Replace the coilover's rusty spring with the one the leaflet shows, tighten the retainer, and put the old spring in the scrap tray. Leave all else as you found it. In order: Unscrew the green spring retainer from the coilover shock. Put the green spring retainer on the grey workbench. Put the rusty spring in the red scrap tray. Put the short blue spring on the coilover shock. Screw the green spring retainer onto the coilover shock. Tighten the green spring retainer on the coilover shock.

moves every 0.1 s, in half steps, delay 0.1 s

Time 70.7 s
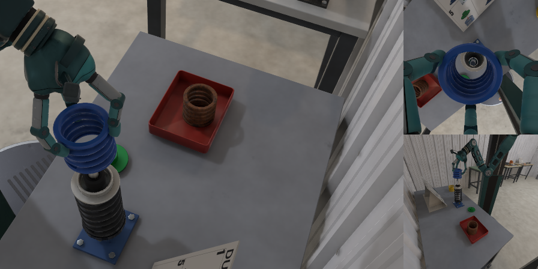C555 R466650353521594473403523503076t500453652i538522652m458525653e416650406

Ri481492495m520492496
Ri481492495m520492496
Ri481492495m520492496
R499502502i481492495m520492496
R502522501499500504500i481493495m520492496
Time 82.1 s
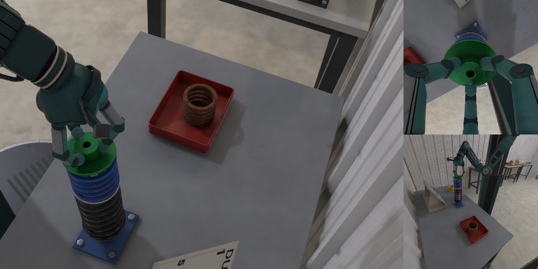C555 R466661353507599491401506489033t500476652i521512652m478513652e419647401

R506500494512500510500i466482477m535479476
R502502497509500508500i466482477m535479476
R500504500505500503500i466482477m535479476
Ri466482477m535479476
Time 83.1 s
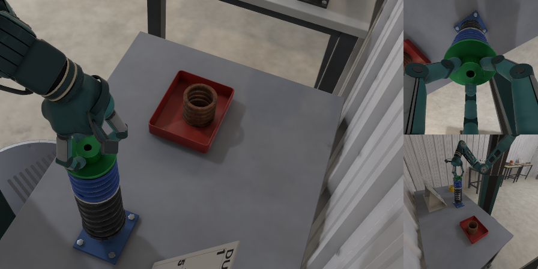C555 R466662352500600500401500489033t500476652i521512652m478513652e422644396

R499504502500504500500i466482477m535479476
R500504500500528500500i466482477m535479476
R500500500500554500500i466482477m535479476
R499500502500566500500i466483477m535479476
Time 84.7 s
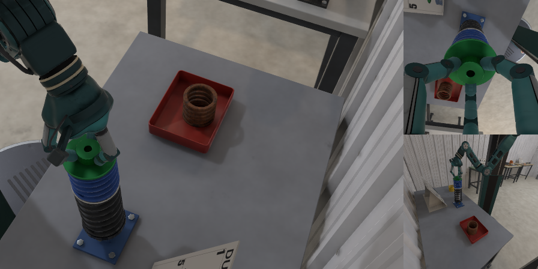C555 R466663352500600500419500559035t500475652i521512653m477513653e423648404

R502494497500482500500t500499500i501501500m499501500
R504498491500478500500t500498499i501500499m499501499
R506500487500476500500t500494500i505503499m496502499
R509500482500474500500t500489500i510506499m492505498
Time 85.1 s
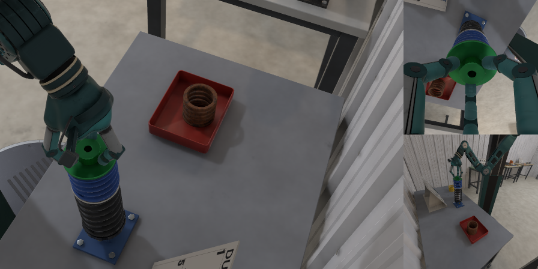C555 R467662351500600500411500546041t500472652i524514652m473516653e423647402

R510502478500474500500t500485500i514508500m487507498
R510502478500474500500t500483500i515509500m484509498
R510502480500474500500t500482501i515509501m481511498
R507504486501472498500t500482500i516509500m480512497
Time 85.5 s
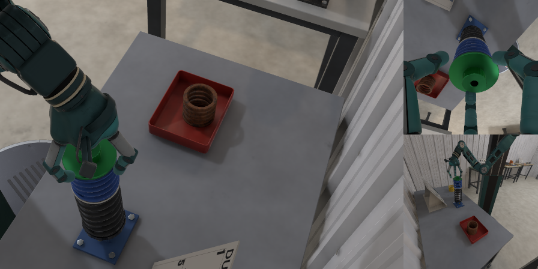C555 R469663347500600500404500528079t500454652i539523652m456525652e424644398

R505508489501470498500t500483500i515509500m486508500
R502510497500472500500m495503502
R500510500498476499500t500495500m501499502
R500508500498486499500
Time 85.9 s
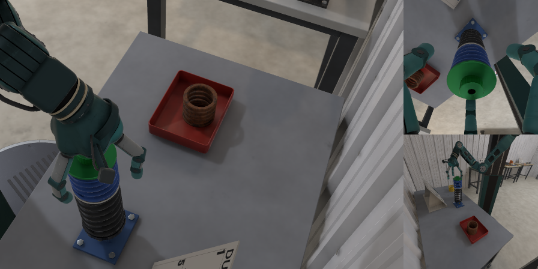C555 R470664345500600500400500505117t500434653i556532653m440535652e424642394

R498506499500494500500m503498501
Rm504498501
Rm504498501
R504506501m505497501
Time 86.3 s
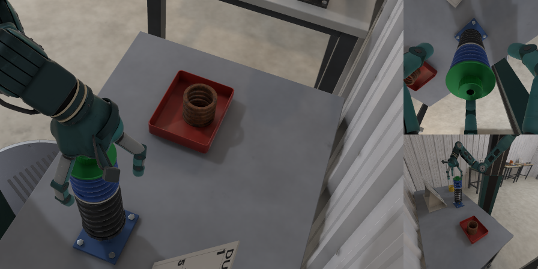C555 R470664345500600501400500502117t500434653i556533652m440535652e424642393

R528506504
R555506503m506496502
R568506480m507496502
R559506453m508495502
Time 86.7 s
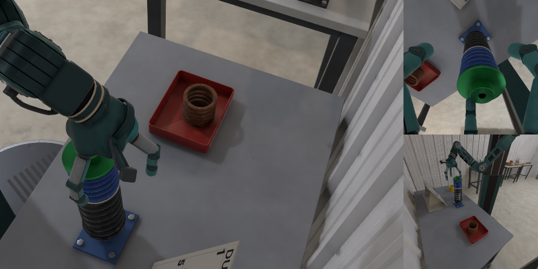C555 R477665345500600501400500502117t500434653i556533652m440535652e427640393

R528506432m509495502
R490506424m510494502
R452506438
R430506461m508495501
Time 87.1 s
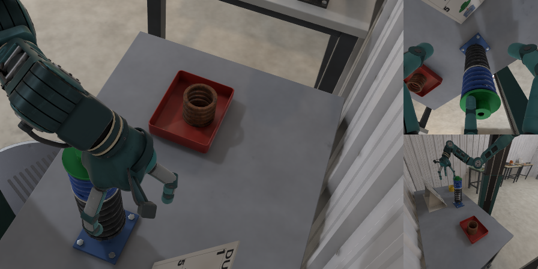C555 R479664331500600502400500502114t500434653i556533652m444532653e431632383

R425508498
R431508529
R453510558m504498501
R482510572m501499501
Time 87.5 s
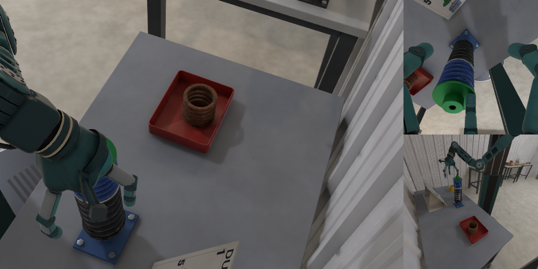C555 R466664335500600500400500502109t500434653i557533652m450529653e423638387

R519510572m497502501
R552510560m495503501
R573510531m496502501
R579510497m498501500
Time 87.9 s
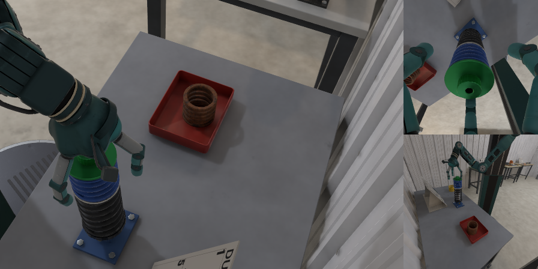C555 R471664346500600501400500502113t500434653i557533652m445532653e424642394

R566510462m499501500
R542508436
R505506427
R471504428m506496501
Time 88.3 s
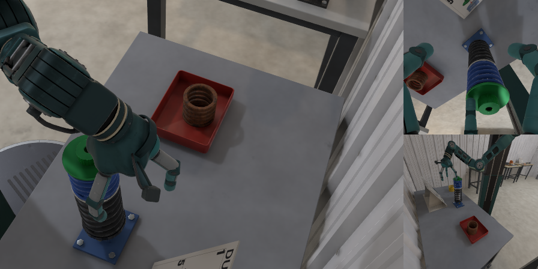C555 R483665338499600502400499502119t500434653i557533652m438536652e432635388

R442504450m507496502
R426504478m507496502
R425506516m507496501
R439508546
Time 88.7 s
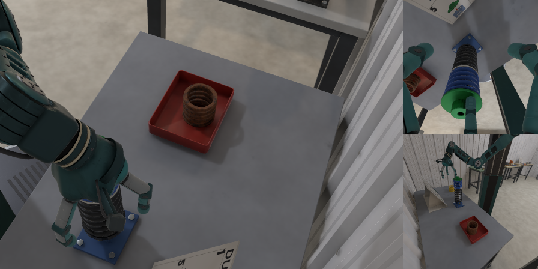C555 R471665330500600501400500502116t500434653i557533652m442534653e427633383

R468508567
R500510574
R537510565m499501501
R563510546m499501501
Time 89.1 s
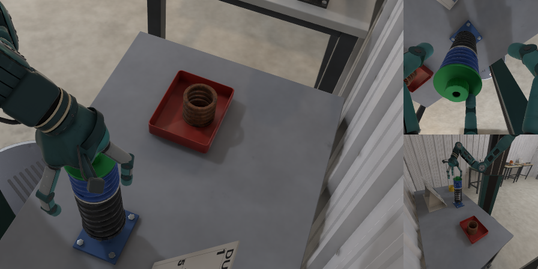C555 R467665343500600500400500502112t500434653i557533652m447531652e423641392

R576510512m499501501
R574508479
R551508447m500500501
R525506428
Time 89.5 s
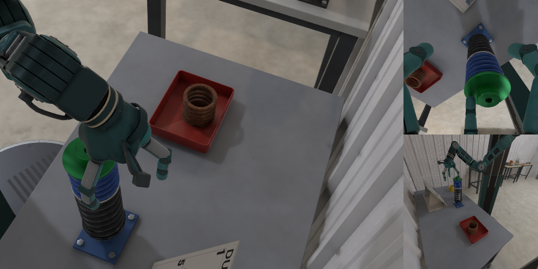C555 R481665343499600501400499502116t500434653i557533652m441534652e430639392

R487506425m505497501
R455506437
R431506467m507496501
R423506497
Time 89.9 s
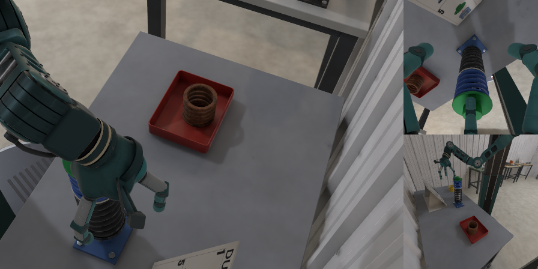C555 R477665330500600501400500502117t500434653i557533652m440535652e431632383

R431506532m506496501
R452508559
R486508572
R518510574m500500501
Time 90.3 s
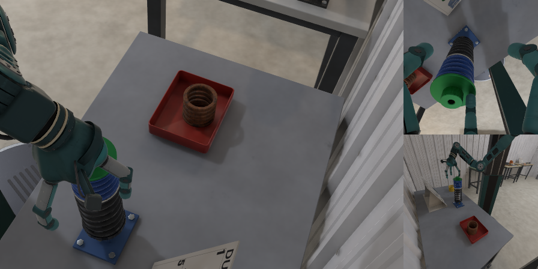C555 R465665337501600500400501502111t500434653i557533652m448530653e423639388

R552510556m499501501
R571510530m498501501
R576508493m499501501
R566508462m500500501
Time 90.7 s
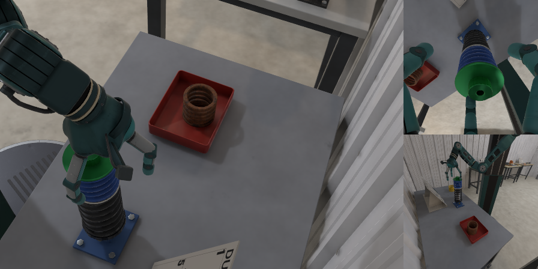C555 R476665346500600501400500502114t500434653i557533652m444532653e426641394

R537508436m501499500
R506506425
R468506431m505497501
R440504449m506496501
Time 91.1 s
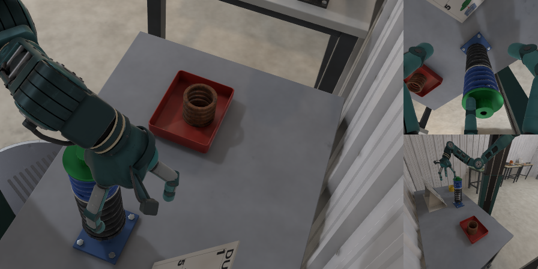C555 R481666332500600501400500502117t500434653i557533652m440535652e431632384

R424506481
R425506516m506497501
R442506548
R468508567
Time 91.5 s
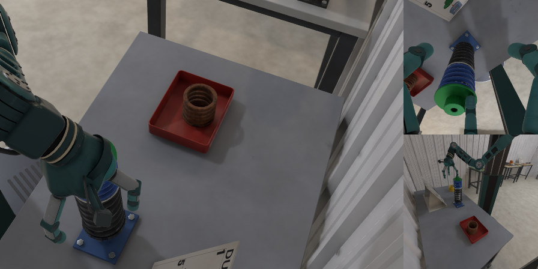C555 R468666332501600501400501502114t500434653i557533652m444532652e425636385

R504510574
R537510567m499501501
R564510542m499501501
R578508513m499500501
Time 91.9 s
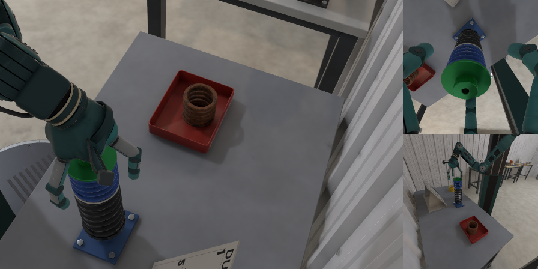C555 R470666346500600501400500502114t500434653i557533652m445532653e423642394

R571508475
R552508446
R521506428
R485504424m507496501
